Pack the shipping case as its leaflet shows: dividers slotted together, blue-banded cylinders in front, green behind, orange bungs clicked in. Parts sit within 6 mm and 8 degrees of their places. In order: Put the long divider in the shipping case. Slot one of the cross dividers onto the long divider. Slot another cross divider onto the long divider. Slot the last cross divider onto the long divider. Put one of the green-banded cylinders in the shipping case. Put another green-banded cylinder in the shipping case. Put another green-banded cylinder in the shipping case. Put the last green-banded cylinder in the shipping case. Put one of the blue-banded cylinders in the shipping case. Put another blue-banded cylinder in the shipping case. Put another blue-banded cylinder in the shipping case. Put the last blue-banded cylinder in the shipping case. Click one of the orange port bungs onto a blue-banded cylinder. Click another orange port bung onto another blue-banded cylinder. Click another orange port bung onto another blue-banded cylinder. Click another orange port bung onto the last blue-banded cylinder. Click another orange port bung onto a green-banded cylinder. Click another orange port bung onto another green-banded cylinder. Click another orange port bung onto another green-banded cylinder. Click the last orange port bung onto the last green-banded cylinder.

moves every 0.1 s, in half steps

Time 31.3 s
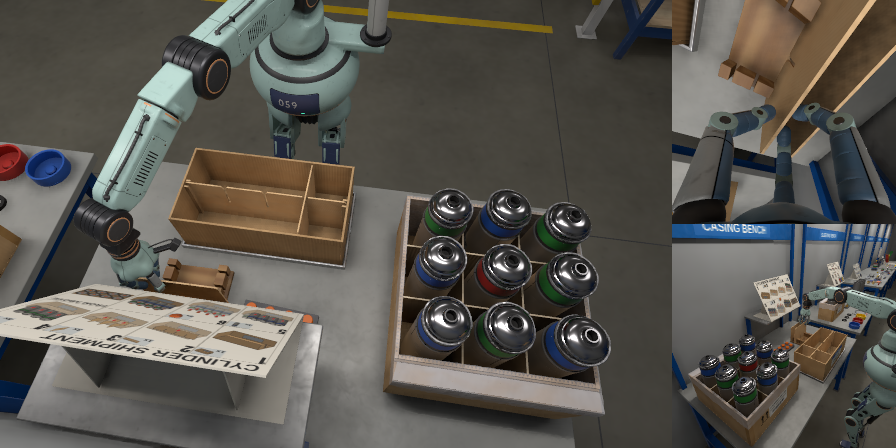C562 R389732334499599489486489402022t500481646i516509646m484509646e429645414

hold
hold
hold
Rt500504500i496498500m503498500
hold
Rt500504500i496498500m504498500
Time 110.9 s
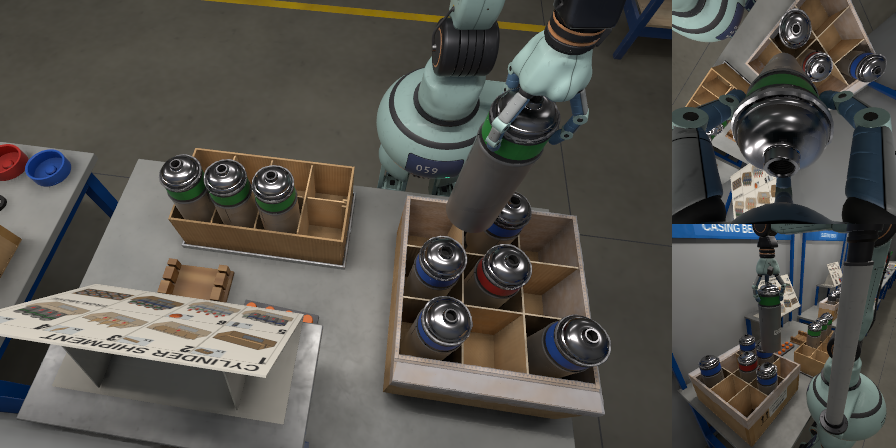C562 R564620355501600500514499401090t500445647i545526647m455525647e567559441

R383520535
R385518536501502503500
R385518536
R383518537
R383520535
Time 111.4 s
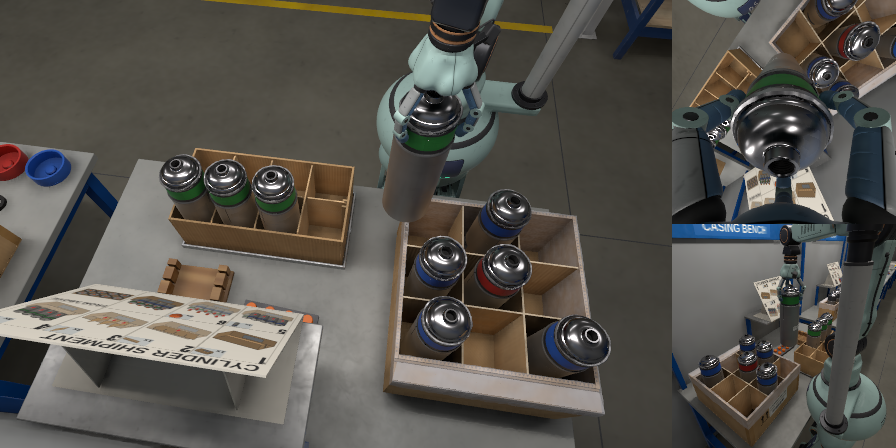C562 R532627365501600499513499401090t500445647i545526647m455525647e571559443

R383520535501502503500
R383520537
R383524535
R386532534
R398552529
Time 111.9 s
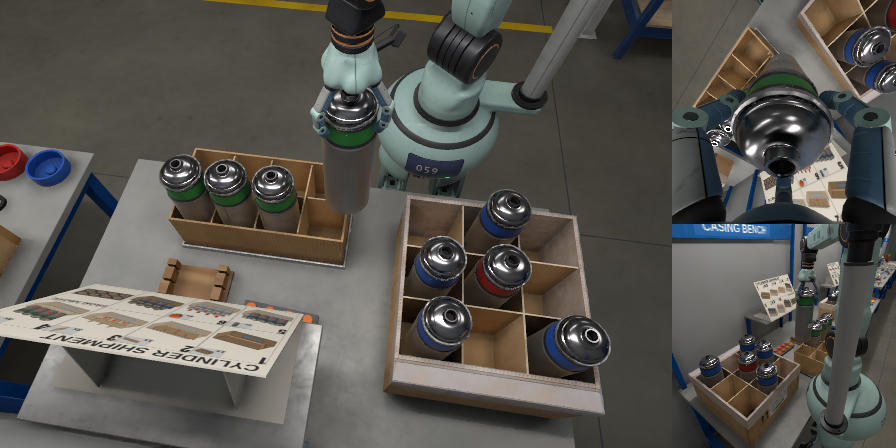C562 R502636374501600499512499401090t500445647i545526647m455525647e566559433

R418572525501502503500
R444588517
R471590508
R487574503
R497550501
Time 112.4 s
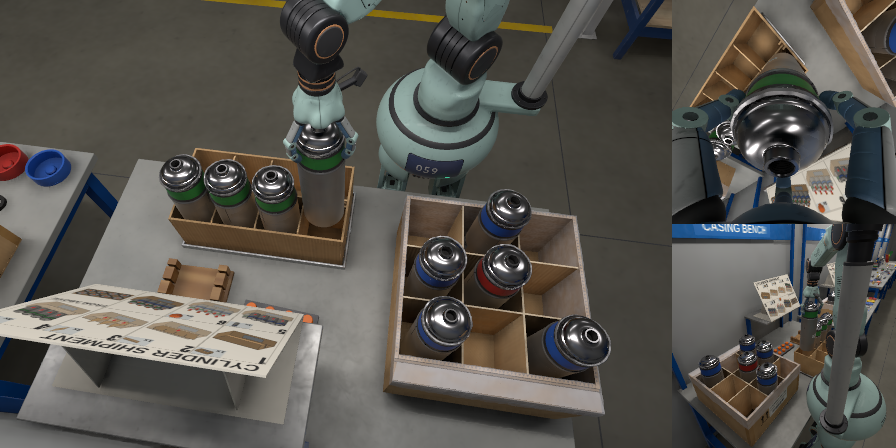C562 R491658378500600500511500401090t500444647i545526647m454525647e556561425

R500520500
hold
hold
hold
hold
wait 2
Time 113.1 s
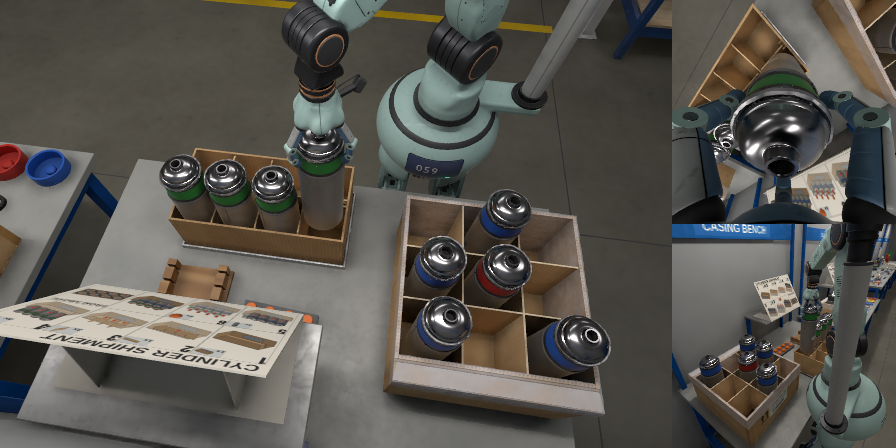C562 R491662377500600500511500401090t500445647i545526647m454525647e554561424

R501494498
R501498498
R499500497498500499500
R499502497
R499502497
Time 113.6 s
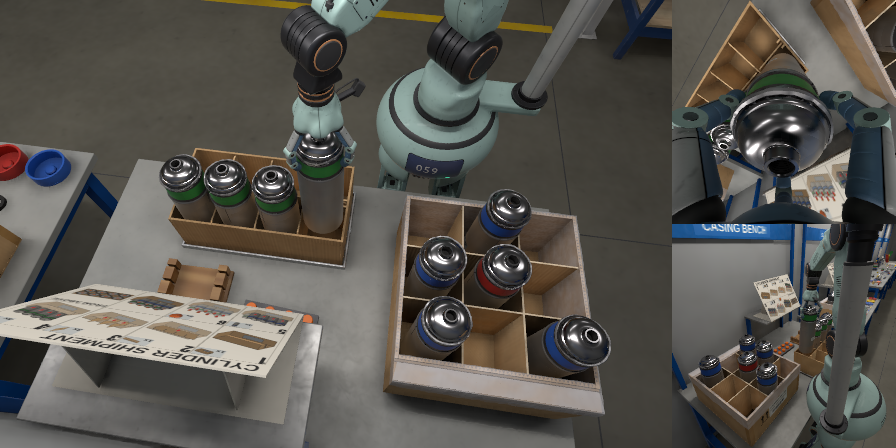C562 R491664377500600499511499401090t500445647i545526647m454525647e553561423

R500502500
R502502501
R502502501
R502502501
R500500500
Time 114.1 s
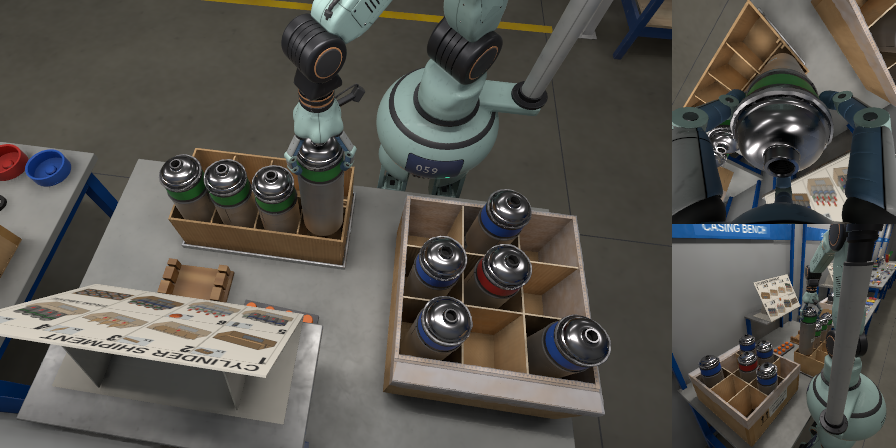C562 R491667377500600499511499401090t500445647i545526647m454525647e552562422

hold
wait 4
R502490501
hold
hold
R502516501
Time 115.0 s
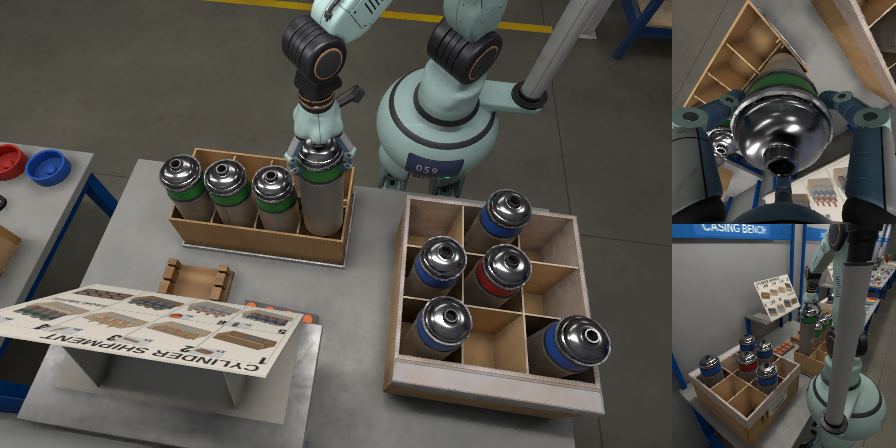C562 R491667376500600499511499401090t500445647i545526647m454525647e552562422

R502542501
R502570501
R500584500
R499594502
R501590503
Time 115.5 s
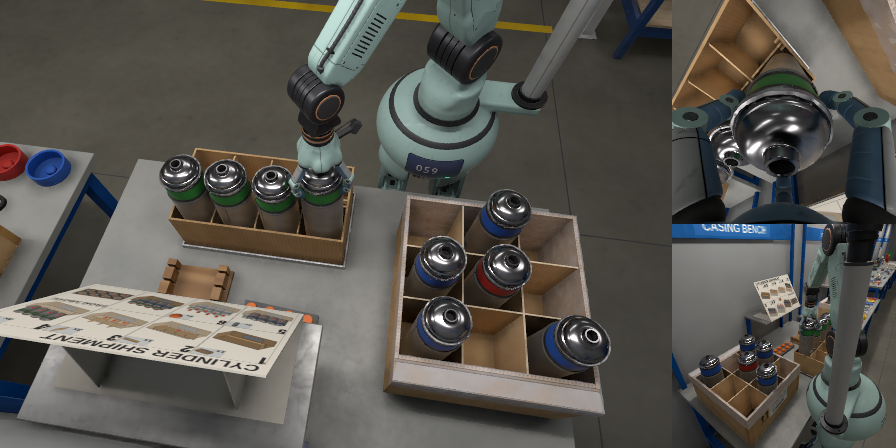C562 R491688377500600499511499401090t500444647i545526647m455525647e542566414

R502572501
R502548501499500502500
R502530501
R501520503
R501506503
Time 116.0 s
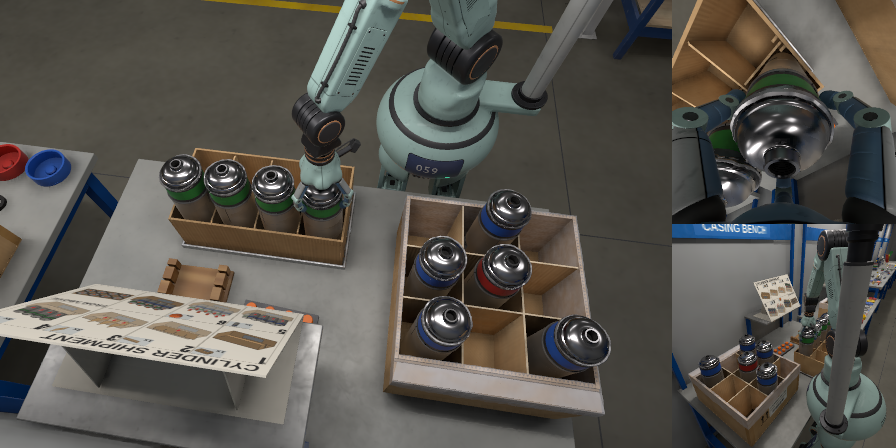C562 R491703377499600499511499401090t500445647i545526647m455525647e534571407

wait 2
R500506500t500511500i485491498m516491498
Rt500499500i500499500m500500501
R502502501t500498500i502501500m498501500
Rt500496500i503502500m497502500
R500500500t500490500i510506500m491505500
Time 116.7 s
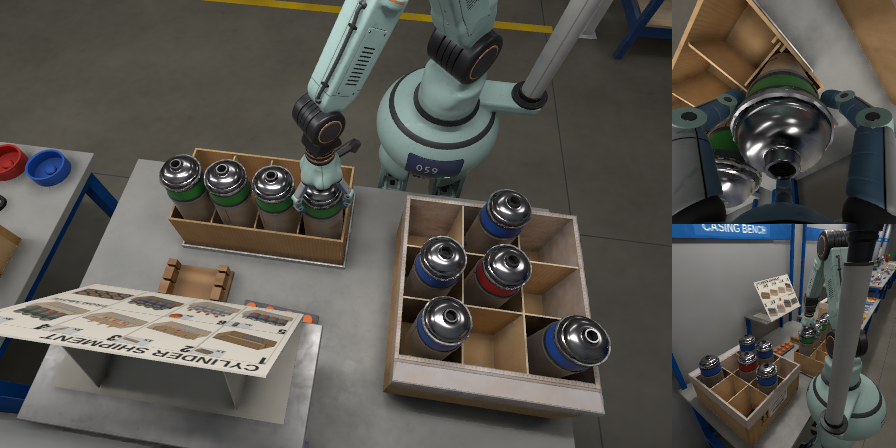C562 R491703377499600499511499401096t500442647i547527647m452527647e534571407

R500496500t500490500i510506500m490506499
R500480500t500495500i507504500m493505500
R500462500m497502499
R500440500
R505426498
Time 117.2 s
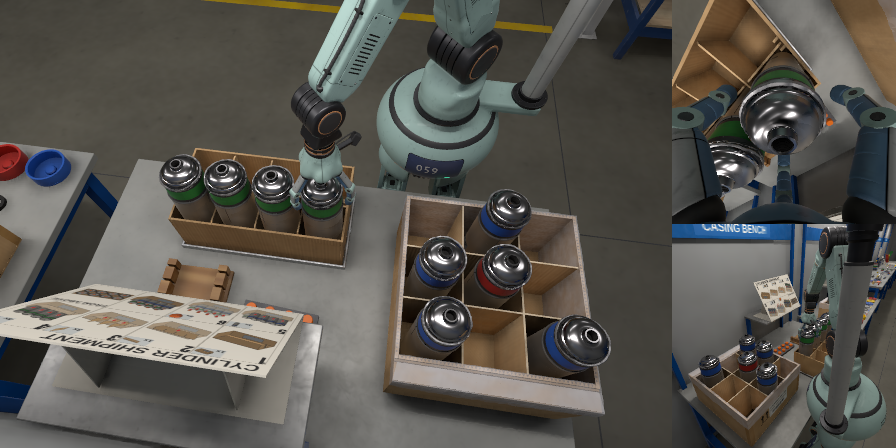C562 R491695377499600499511499401114t500435647i556532647m443532647e538568411

R523430485500504500500
R548444468500506500500
R575466450503508499500
R592486439501510498500
R598496435501510498500
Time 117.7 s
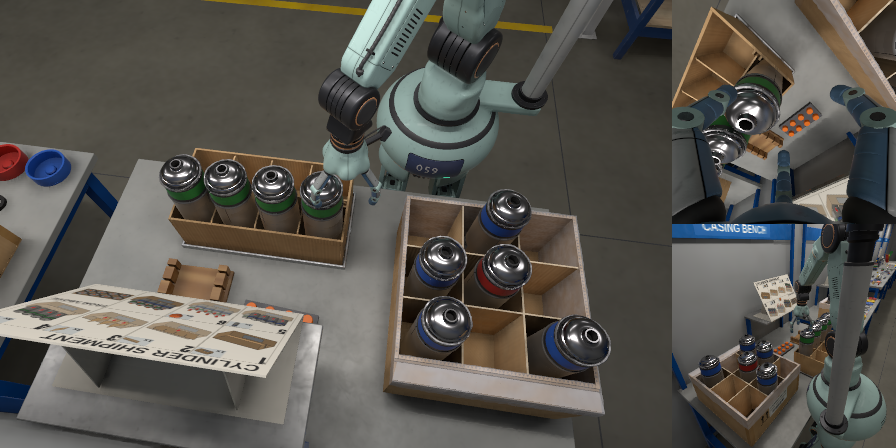C562 R506683367499600499505499400114t500435647i556532647m443532647e551563415

R601498435501510498500
R603498434499510497500
R603496434499510497500
R601496435499510497500
R598498435499510497500
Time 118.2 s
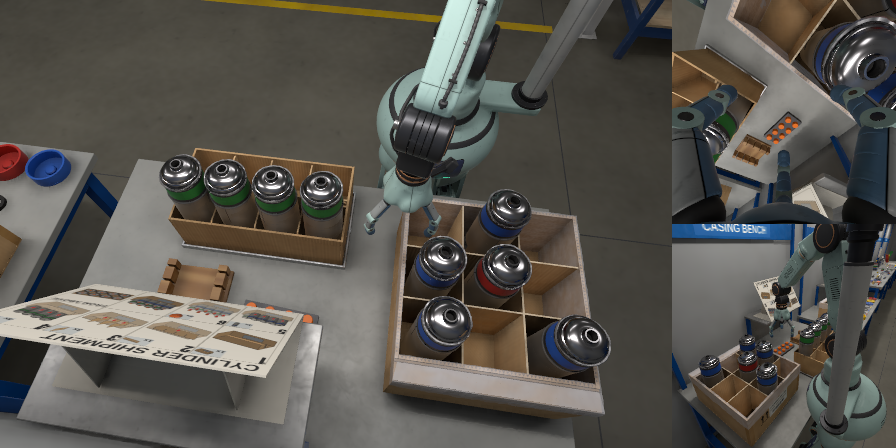C562 R533682350499600500495500400114t500435647i556532647m443532647e559564411

R594498438499510497500
R587498443499510497500
R567498458499508497500
R544500471
R523500485499502497500
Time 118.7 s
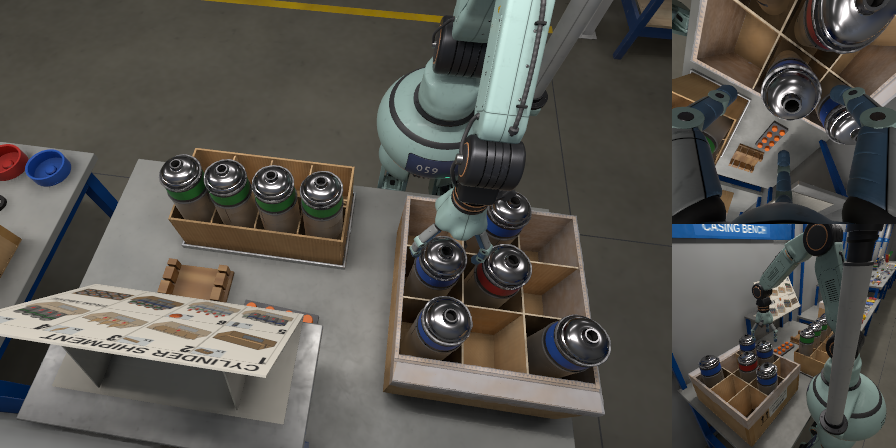C562 R553681337499600501488500401114t500435647i556532647m443532647e563566404

hold
R501500498
hold
hold
hold
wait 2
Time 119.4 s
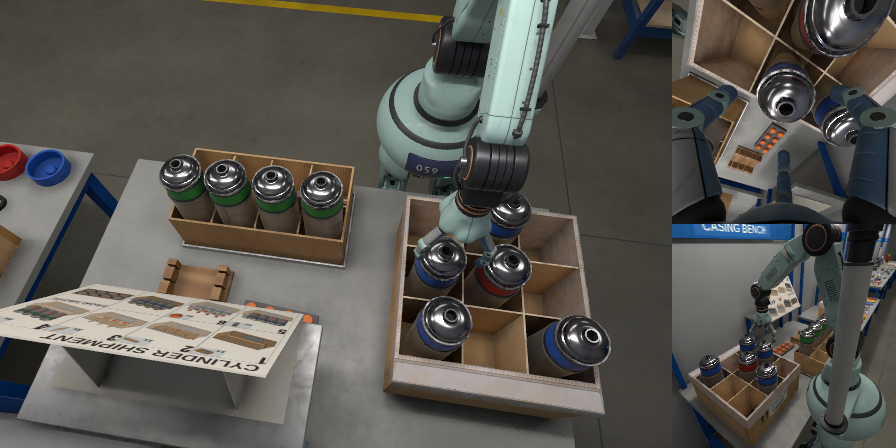C562 R554681336500600500487500401114t500435647i556532647m443532647e563566404

R501516498
R502536496
R502552496499500502500
R500560496
R501562498
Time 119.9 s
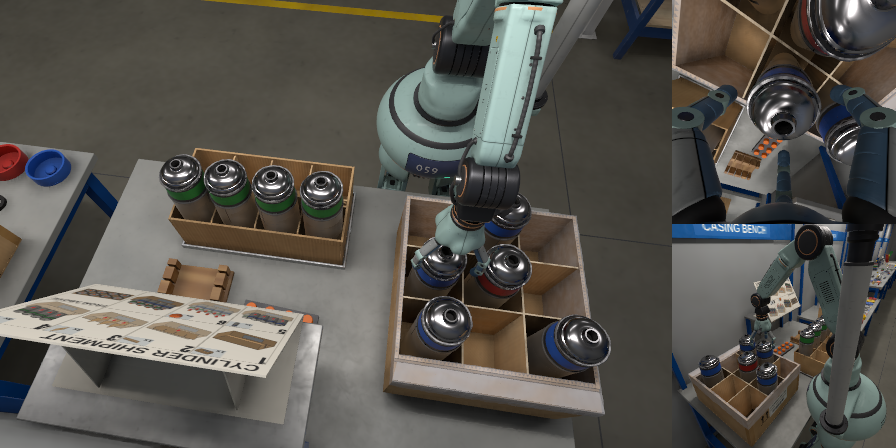C562 R554693335500600500487500401114t500435647i556532647m443532647e563569397

R500560500
R500552500
R500538500
R500520500
hold
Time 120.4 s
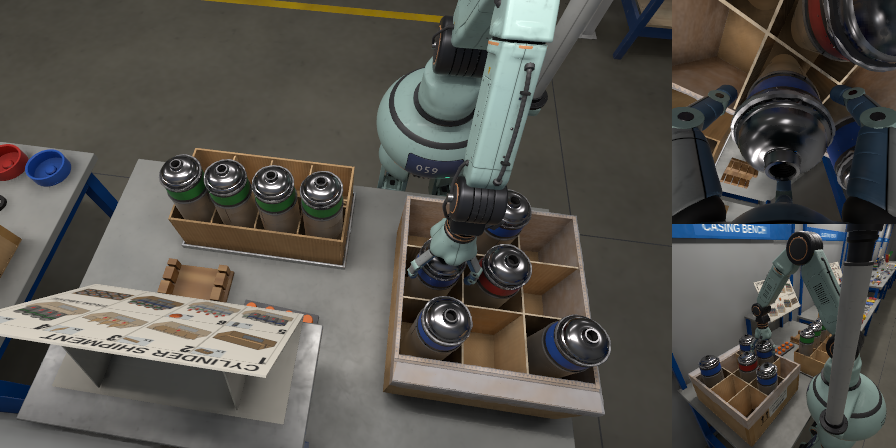C562 R554703335500600500487500401114t500435647i556532647m443532647e562573390

hold
hold
R500500500t500514500i491495500m511494500
hold
Ri491495499m511494500
Rt500498500i491495500m504498500
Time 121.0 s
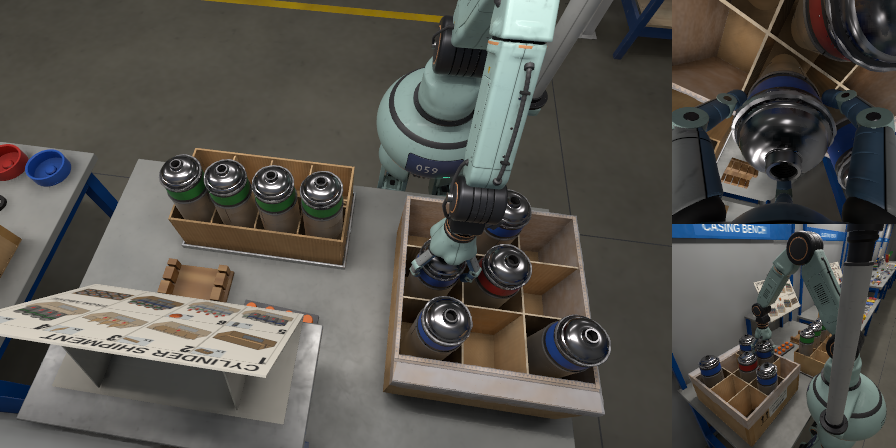C562 R554703335500600500487500401094t500445647i547527647m452528647e562573390

Ri496497500m507496500
Rt500509500i484491499m519488498
Rt500520498i472484494m531482493
Rt500522497i469483493m533482492
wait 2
R500482500
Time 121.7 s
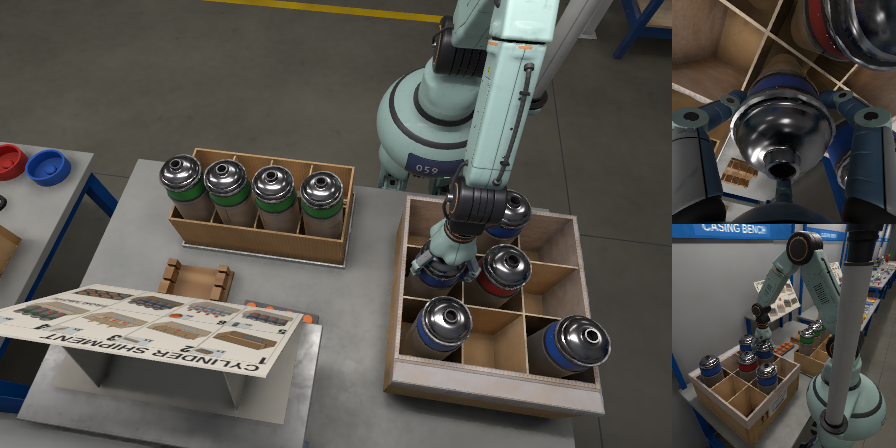C562 R554703335500600500487500401091t500446647i546525647m454526646e562573389

R500464500
R500436500
R499402502
R501378503
R501368503
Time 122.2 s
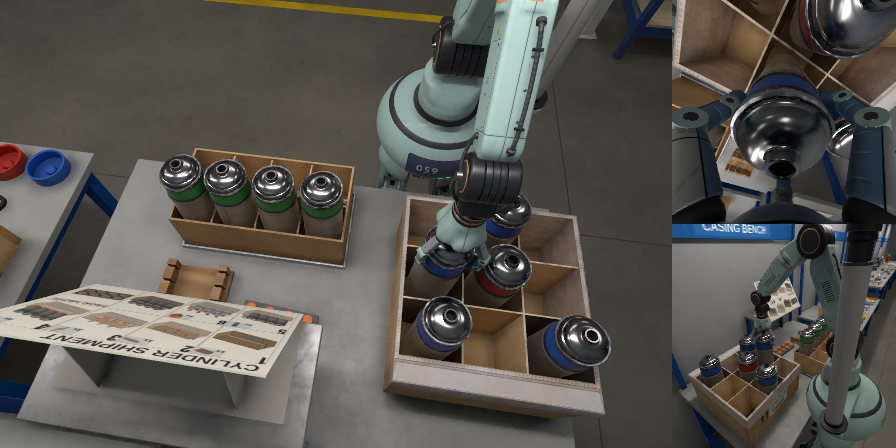C562 R554686335500600499487499401090t500445647i546525647m454526647e563567401

R500364500
R500364500
R499364502i469485493
R495366509
R477380536
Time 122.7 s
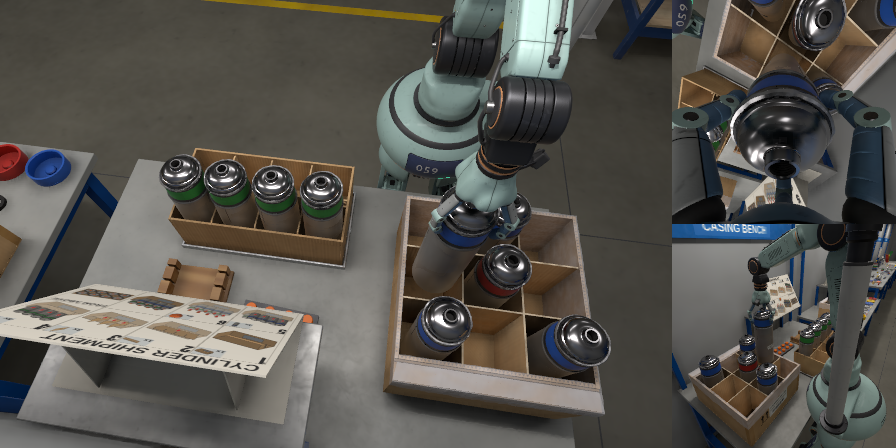C562 R554654335500600499488499401090t500445647i546525647m454526647e565561418

R457398563502498501500
R447410578502496501500
R443414581502496501500
R439420581502496501500
R432428580502496501500
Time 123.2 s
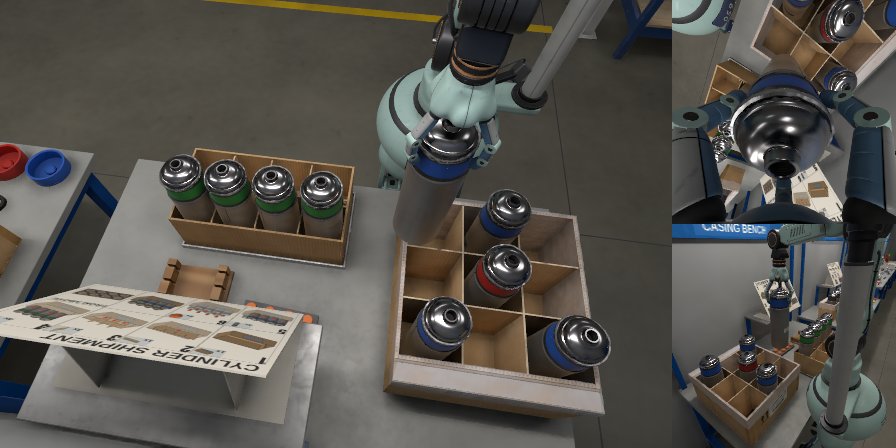C562 R540628355500600499491499400090t500445647i545525647m454526647e568559437

R420440578502494501500
R412452576
R401466575502496501500
R397478571502496501500
R392488566502496501500
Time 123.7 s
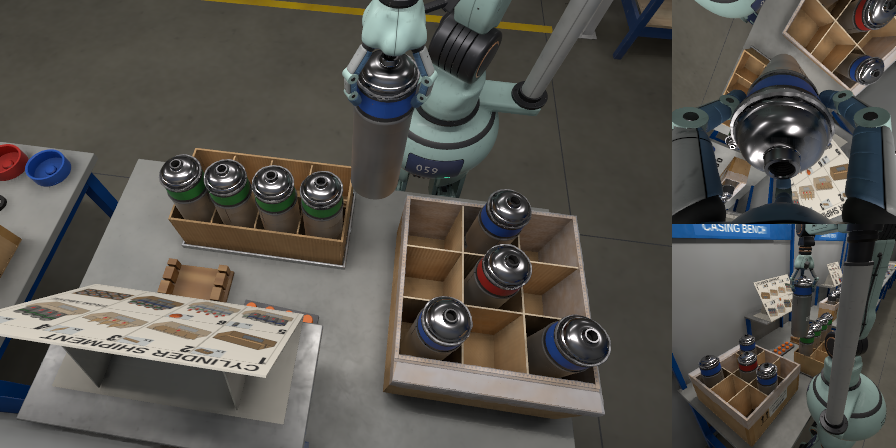C562 R516618375501600499495499400090t500445647i545525647m454526647e573559440

R389492564503496504500
R389494564503496504500
R389494564502496501500
R389494564502496501500
R389494564501496503500
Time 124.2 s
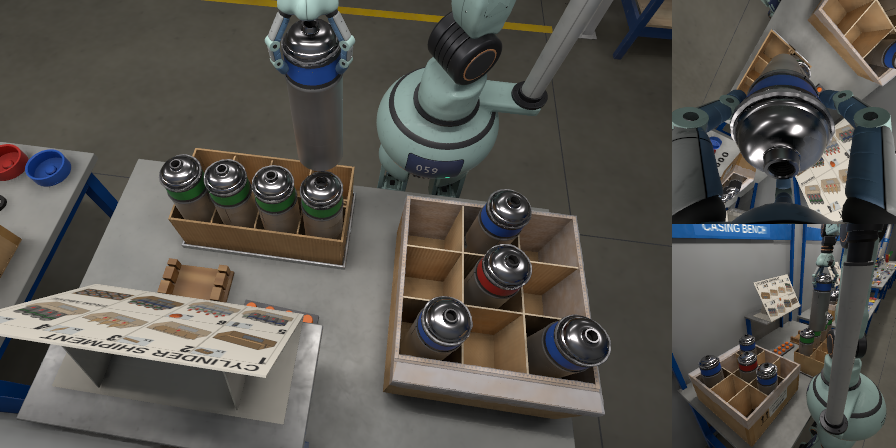C562 R486618393501600499499499400090t500445647i545525647m454526647e563559431

R390494565501496503500m533484492
R391496564501496503500
R390506561503496504500
R388518557504496502500
R391536546502496501500
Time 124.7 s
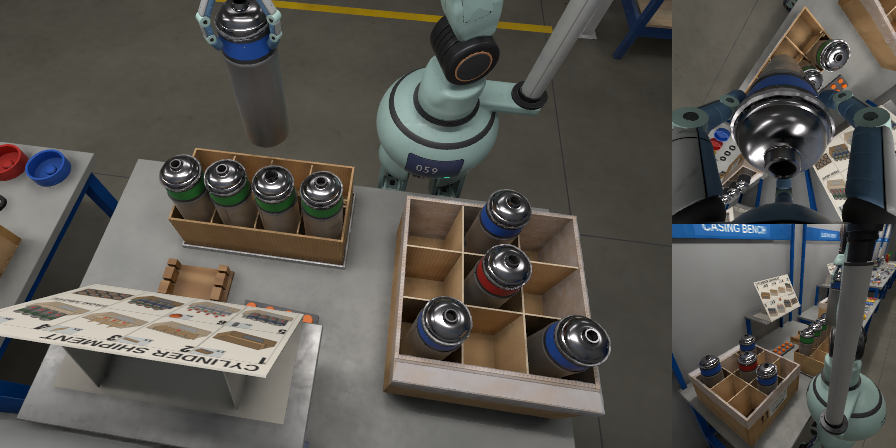C562 R456620409501600500504500400090t500445647i546525647m454526647e540564428

R395552539499496502500
R403568527501496503500
R412580518501496503500
R419590510501496503500
R419590508499496502500
